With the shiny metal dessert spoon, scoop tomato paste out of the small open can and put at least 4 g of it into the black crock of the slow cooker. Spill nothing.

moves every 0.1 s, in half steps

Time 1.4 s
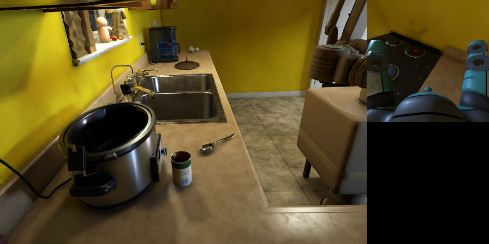C526 R605534338544507410415537462133t500420620i570540620m430540620e630453416

hold
R496502505500500504500t500504500i497498500m503498500
R490508514501502513500t500507500i494496500m506496500
R484514527500504523500t500510500i492495500m508495500
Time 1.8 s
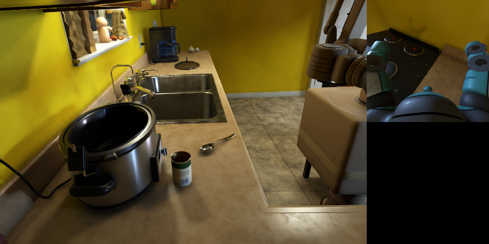C526 R603536340542510410413532463129t500425620i565537620m435537620e630453416

R476518536501504532500t500511499i491495499m509495499
R470524547505504542500t500511499i491495499m509495499
R463530554506504551500t500511499i491495499m509495499
R458532561506504555500t500511500i491495500m509495500
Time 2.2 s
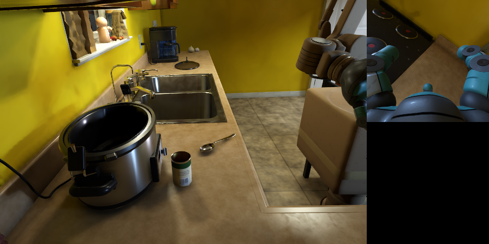C526 R597541350534524409406504466104t500438619i554531619m446531619e632451421

R456534565507502557500t500506500i490494500m510494500
R456536565511500559500t500506500i495497500m505497500
R456536565513498558500t500505500i496498500m504498500
R456534562514496557500i496498500m504498500
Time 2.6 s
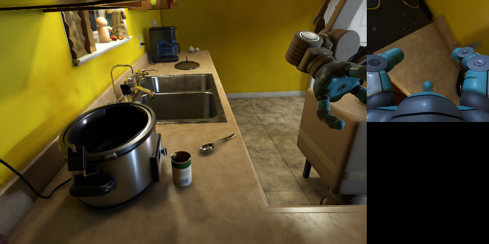C526 R588548363521541411412469465089t500446619i547527620m453527620e633449427

R455536563517492558500t500510499i488493498m512493498
R456536565519490557500t500502500i498499500m502499500
R456536565520488556500t500499500i502501500m498501500
R454536566522486555500
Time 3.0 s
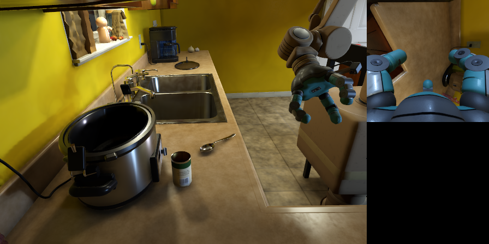C526 R579556377508558419433443453081t500449619i544525619m456525619e635448431

R453536565524484553500
R453536565526482550500
R453536565528480549500
R456536565530478548500
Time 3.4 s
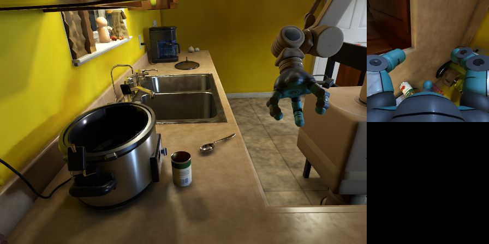C526 R569564391495572431463434434085t500448619i546526619m454526619e634449434

R454538566531476547500
R454538566534474543500
R453536565535474542500
R453536565536472539500
